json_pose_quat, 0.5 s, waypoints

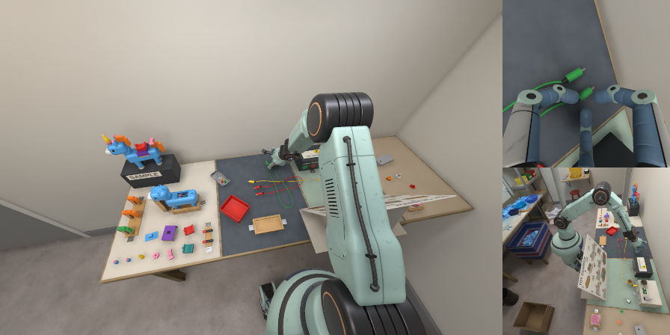R 632 -46 30, 50 8 -86, 56 -79 25, 25, tips 0 -21 133, 18 10 133, -18 10 132. Base. Camera 45 196 748, 61 -11 -78, -18 -98 0
{"arm": {"position": [0.632, -0.046, 0.030], "rotation": [0.047, 0.908, 0.324, 0.261], "gripper": 0.025, "thumb": [0.000, -0.021, 0.133], "index": [0.018, 0.010, 0.133], "middle": [-0.018, 0.010, 0.132]}, "base": [0.000, 0.000, 0.000]}

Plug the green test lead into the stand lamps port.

{"arm": {"position": [0.632, -0.050, 0.001], "rotation": [0.049, 0.908, 0.324, 0.259], "thumb": [0.000, -0.020, 0.133], "index": [0.019, 0.011, 0.133], "middle": [-0.018, 0.010, 0.133]}}
